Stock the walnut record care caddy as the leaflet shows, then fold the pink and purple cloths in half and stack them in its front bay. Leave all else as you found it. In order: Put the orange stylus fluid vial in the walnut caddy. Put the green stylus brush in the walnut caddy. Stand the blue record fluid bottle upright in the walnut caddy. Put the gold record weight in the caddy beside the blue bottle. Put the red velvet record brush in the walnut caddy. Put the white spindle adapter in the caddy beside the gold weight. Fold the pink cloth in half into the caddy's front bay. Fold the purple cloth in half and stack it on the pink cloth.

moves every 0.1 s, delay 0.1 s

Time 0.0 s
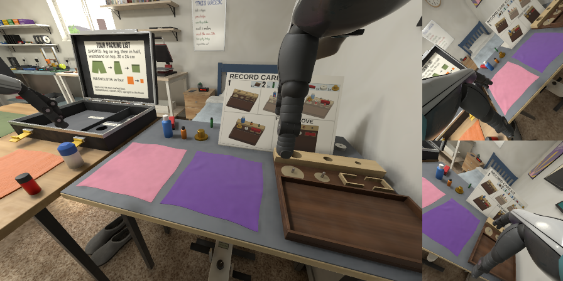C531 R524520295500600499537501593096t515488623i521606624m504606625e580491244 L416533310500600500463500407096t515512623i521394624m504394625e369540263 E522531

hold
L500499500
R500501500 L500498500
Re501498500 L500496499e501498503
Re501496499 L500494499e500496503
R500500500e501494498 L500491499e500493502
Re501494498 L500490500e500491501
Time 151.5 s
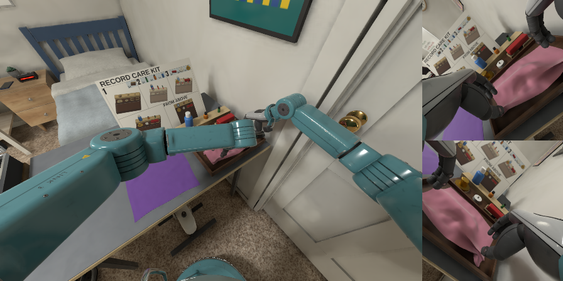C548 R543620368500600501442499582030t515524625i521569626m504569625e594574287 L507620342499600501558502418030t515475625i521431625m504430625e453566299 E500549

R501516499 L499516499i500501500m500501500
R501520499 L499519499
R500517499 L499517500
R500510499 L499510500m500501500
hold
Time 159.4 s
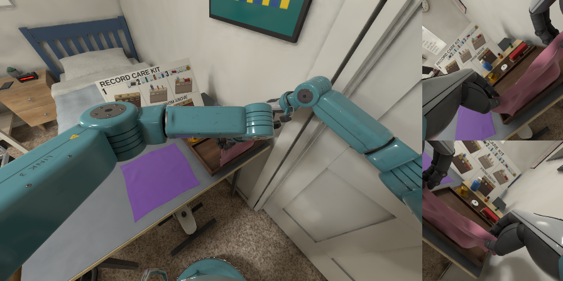C548 R550604360500600501442499581002t516540623i522557624m504557624e604569283 L513603334500600500558500419000t516458623i521445625m504447624e456552302 E500549

R518504476 L518504475
R517506476 L517506475
R515506480 L515506479
R512506484 L512505484
R507504491 L507504491
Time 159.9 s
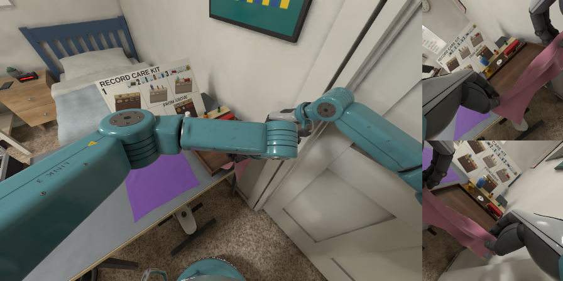C548 R559606348500600501442499581002t516540623i522557624m504557624e616569270 L522605321500600500558500419000t516458623i521445625m504447624e465555299 E500549

hold
hold
R499500500
hold
hold
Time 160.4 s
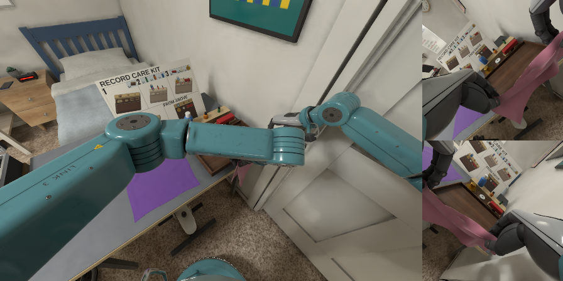C548 R560606346500600500442500581002t516540623i522557624m504557624e617569270 L523606320500600500558500419000t516458623i521445625m504447624e466556298 E500549

hold
hold
hold
hold
hold
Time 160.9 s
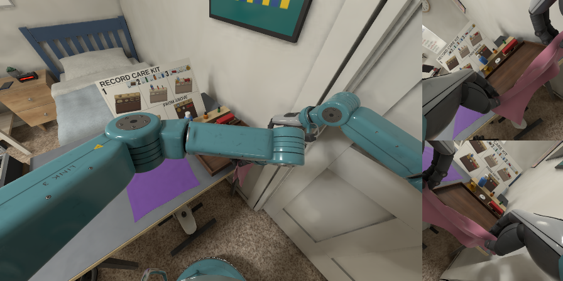C548 R560606346500600500442500581002t516540623i522557624m504557624e616569270 L523606320500600500558500419000t516458623i521445625m504447624e466556298 E500549

hold
hold
hold
hold
hold
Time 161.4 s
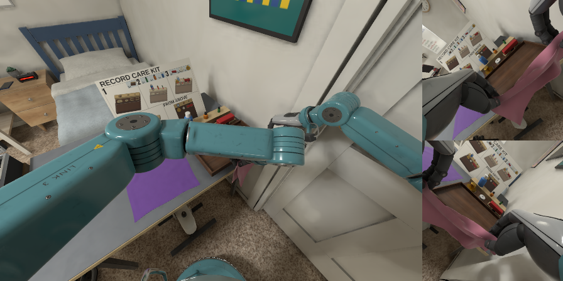C548 R560606346500600500442500581002t516540623i522557624m504557624e616569270 L523606320500600500558500419000t516458623i521445625m504447624e466556298 E500549

hold
hold
hold
hold
hold
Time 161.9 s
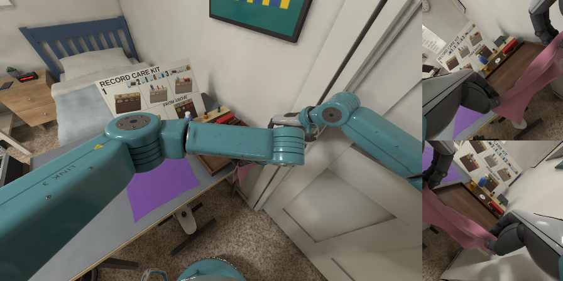C548 R560606346500600500442500581002t516540623i522557624m504557624e616569270 L523606320500600500558500419000t516458623i521445625m504447624e466556298 E500549

hold
hold
hold
hold
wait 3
R500510501 L499510501
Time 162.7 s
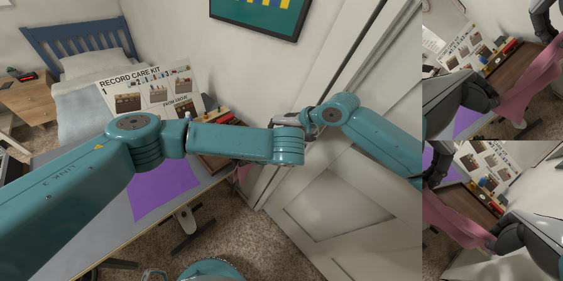C548 R560606346500600500442500581002t516540623i522557624m504557624e616569270 L523606320500600500558500419000t516458623i521445625m504447624e466556298 E500549

R498520503 L498520502500501499500
R495528507 L495527507
R491528512 L491528512
R486521518 L487522519e489505502
R483513523 L484513523e487500504
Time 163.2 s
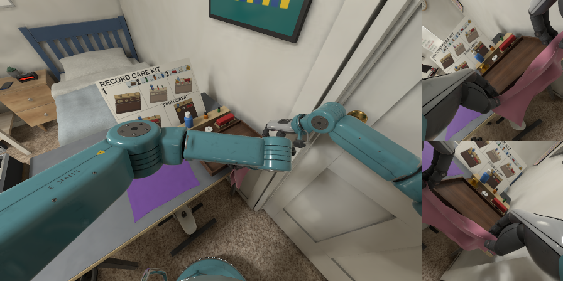C548 R557618350500600500442500581002t516540623i522557624m504557624e611575273 L520618323500600500558500418000t516458623i521445625m504447624e462561298 E500549

R482507526 L482507526e485498505
R482505525 L482506526
R482504525 L482505525e485506502
R483505524 L482505524e486508501
R483506524 L482507524
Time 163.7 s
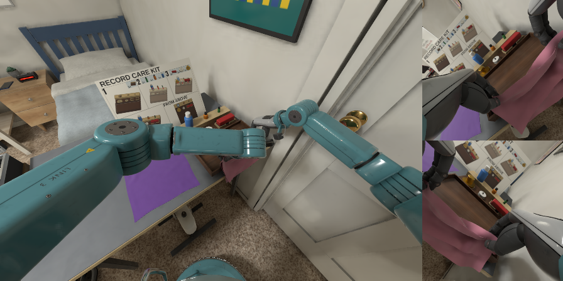C548 R549621362500600500442500581002t516540623i522557624m504557624e600576282 L512621335500600500558500418000t516458623i521445625m504447624e456561300 E500549

R483506523 L483507524
R484507522 L485507522
R485508521 L485508521
R486509520 L486509519
R487510518 L487510518
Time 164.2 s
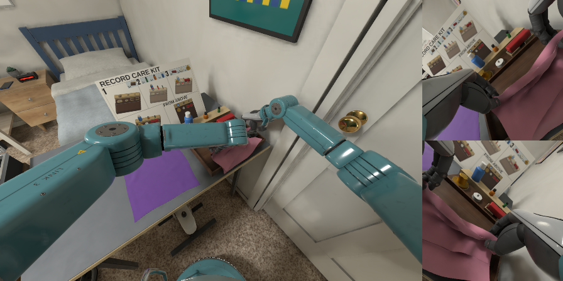C548 R539625375500600500442500581002t516540623i522557624m504557624e582574292 L503625349500600500558499418000t516458623i521445625m504447624e450563300 E500549

R488510517 L488510517
R489509516 L489510516e499509497
R490509514 L490509514
R491508512500500499500 L492508512
R495505507 L495505507
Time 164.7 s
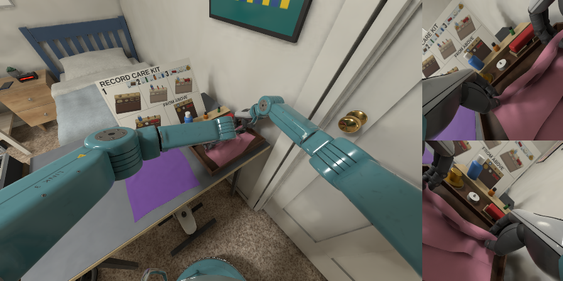C548 R534631383499600500442500581002t516540623i522557624m504557624e567570298 L497631357500600499558499418000t516458623i521445625m504447624e450566299 E500549

hold
L500500500
R500500500
hold
hold
Rt501510496
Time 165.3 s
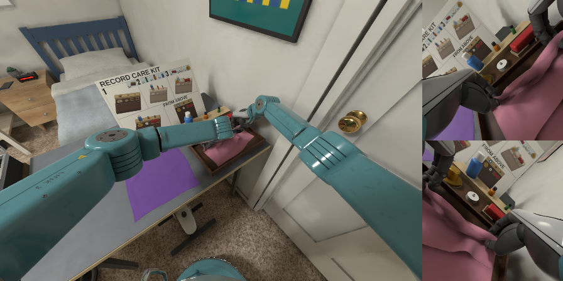C548 R533631385500600500442500581002t516540623i522557624m504558624e565569299 L496631358500600500558500418000t516458623i521445625m504447624e450566299 E500549

Rt500505498i499496499m501500500
Rt500496500i499503500m500504501
Rt499489502i500508501m500507502
Rt499489502i500508501m500507501
hold
Rt500497500
hold
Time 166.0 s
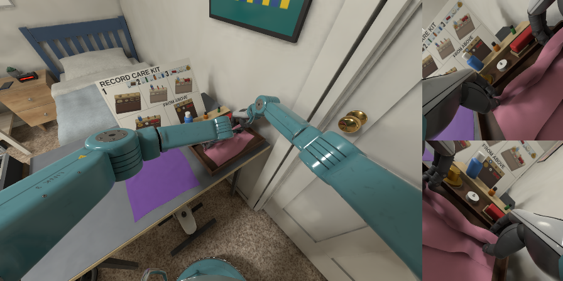C548 R533631385500600500442500581021t515529625i521565626m504565625e565569299 L496631358500600500558500418000t516458623i521445625m504447624e450566299 E500549

hold
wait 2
R500493501t500498500i500502500m500502500
R500486501501500501500
R500484498
R500488494501500501500
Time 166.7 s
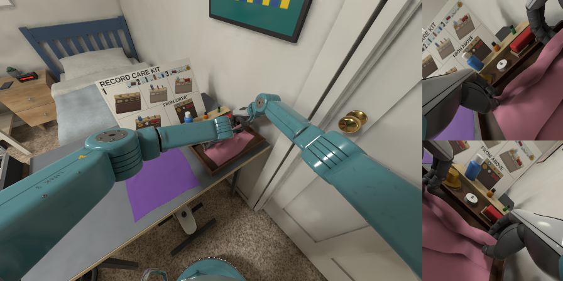C548 R533628385500600501442499581025t515527624i521567626m504567625e567569298 L496631358501600500558500418000t516458623i521445625m504447624e450566299 E500549

R500493495
hold
hold
hold
hold
R501502502t500497500i500503500m500503500
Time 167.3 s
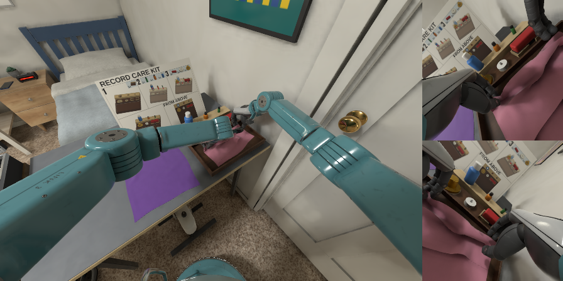C548 R533625383499600501442498581026t515527624i521567626m504568625e572570297 L496631358500600500558500418000t516458623i521445625m504447624e450566299 E500549

R505506505
R505510506
R503513504
R501514501
R500513500
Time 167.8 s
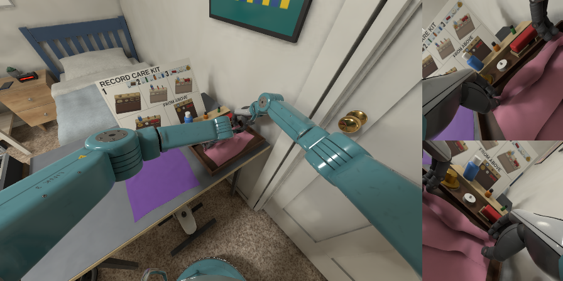C548 R534629385499600501442498581031t515524624i521570626m504570625e568569298 L496631358500600500558500418000t516458623i521445625m504447624e450566299 E500549

R500510500
R500506500
hold
R500502500499500499500
hold
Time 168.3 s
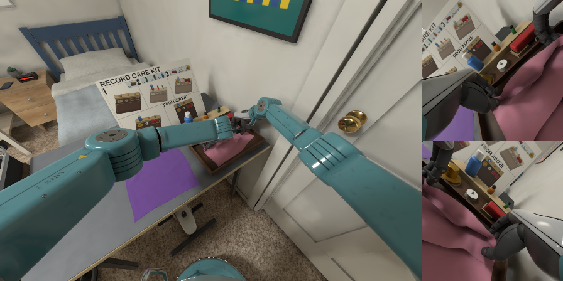C548 R534633385499600502442498581031t515524624i521570626m504569625e565569298 L496631358500600500558500418000t516458623i521445625m504447624e450566299 E500549

Rt500499500
Rm500503501
Rt501499500
Rm500504501
R500502499t501496500i500502500m499507501
R501502498i500503500
Rt500496500m499508501
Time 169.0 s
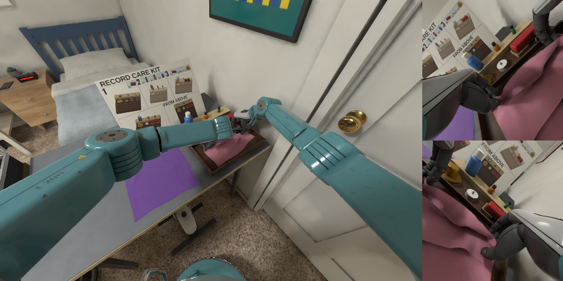C548 R534633385499600501442499581035t516521624i521572626m504570625e565570298 L496631358500600500558500418000t516458623i521445625m504447624e450566299 E500549

R502501498t500494500i500504500m500510501
R502501497i500502500m500510501
R502502497t500492501i500504500m500513501
R501501498i500502500m500510501
R502501498t500491500i500505500m500513500
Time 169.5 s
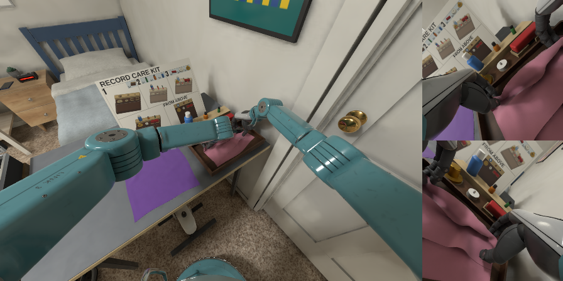C548 R535633384499600501442499581045t515516624i521576626m504577625e568571297 L496631358500600500558500418000t516458623i521445625m504447624e450566299 E500549

R502502497t500494500i500502500m500510500
Rt500491500i500506500m500513500
R501502498t500494500i500504500m500511500
R501501497t500491499i500506500m500513499
R501501497t500493499i500505500m500513499
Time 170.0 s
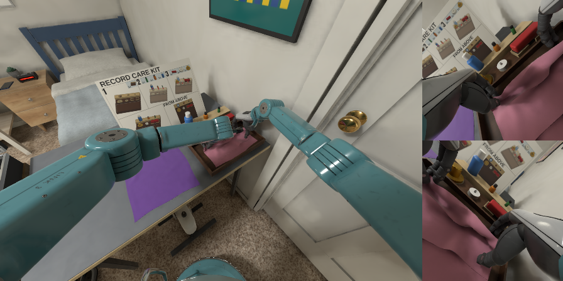C548 R536633383500600501442499582062t515507625i521583626m504586625e570572297 L496631358500600500558500418000t516458623i521445625m504447624e450566299 E500549

R501501498t500492499i500505500m500512499
R501501498
Rt500501500
R500502500t500505501m500503500
Rt500506501m500501501
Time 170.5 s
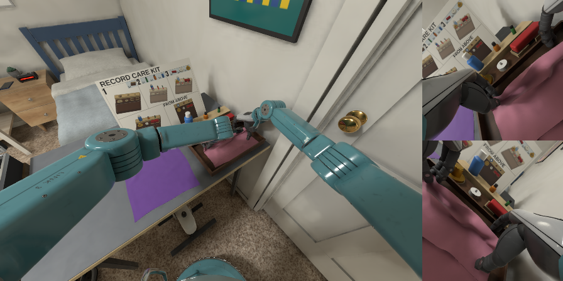C548 R537633382499600501442499581076t515501624i521588626m504596624e573574295 L496631358500600500558500418000t516458623i521445625m504447624e450566299 E500549

Rm500499501
Rt500504501m500498501
Rt500503500m500497500
Rt500503500m500496500
Rm500496500
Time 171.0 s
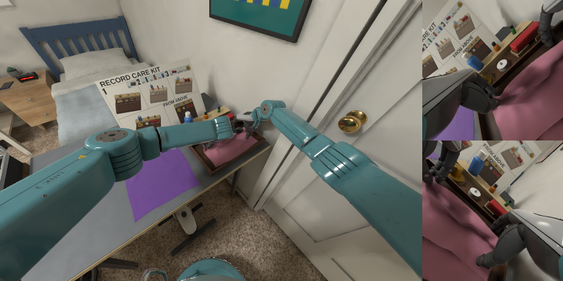C548 R537633382499600501442498581070t515505625i521588626m504593625e573574295 L496631358500600500558500418000t516458623i521445625m504447624e450566299 E500549

Rm500496501
Rm500497500
R500497499
R501491498t500502500
R502487498
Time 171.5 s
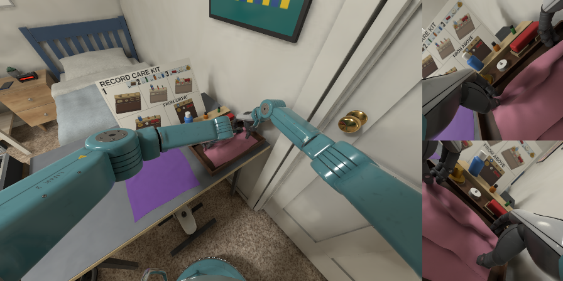C548 R537632381500600501442499581067t515507625i521588626m504588625e573573295 L496631358500600500558500418000t516458623i521445625m504447624e450566299 E500549

R501486499t500506500i500496500m500498500
R496490496t500503500i500497500m500496500
R490496493t500507500i500493500m500491500
R491500493t500511500i500489500m500488500
Ri500489500m500488500
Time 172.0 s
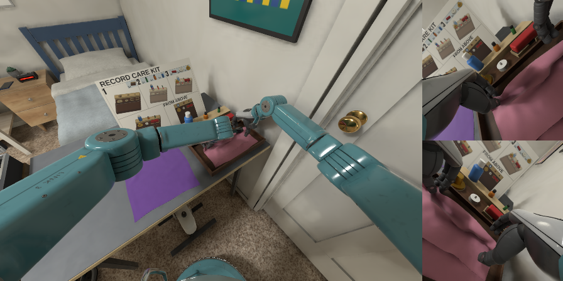C548 R534627379500600501442499581050t515515625i521580626m504579625e577574294 L496631358500600500558500418000t516458623i521445625m504447624e450566299 E500549

Rt500509500i500489500m500493500
R500500500t500503499i500496499m500498499
Rt500499500i500498500m500499500
Rt500499500i500499500
Rt500505499i500495499m500498500
Rt500501500i500498500
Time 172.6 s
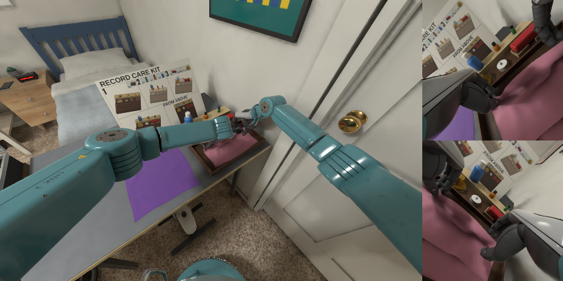C548 R534627379500600501442499581036t515521624i521571626m504572625e577574294 L496631358500600500558500418000t516458623i521445625m504447624e450566299 E500549

Rt500502500i500498500
R500499500500500501500t500499500i500501500
R500498501t500503500i500498500
Rt500508499i500495499m500497500
Rt500500501i500501500m500500501
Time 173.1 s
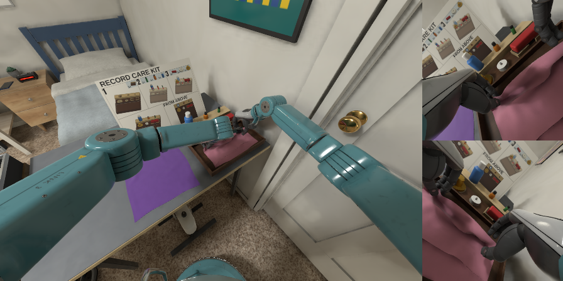C548 R534627379499600501442499581031t515524624i521568625m504571625e577574294 L496631358500600500558500418000t516458623i521445625m504447624e450566299 E500549

Rt500498500m500499500
hold
hold
Rt500499500
R500502500
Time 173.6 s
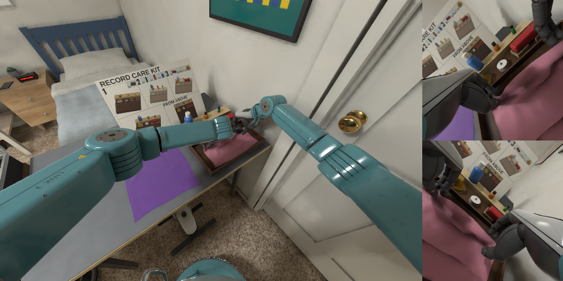C548 R534627379499600501442499581030t515525624i521569625m504569625e577574294 L496631358500600500558500418000t516458623i521445625m504447624e450566299 E500549

R500508500
R499514500
R499514500
R500511500
R501507500
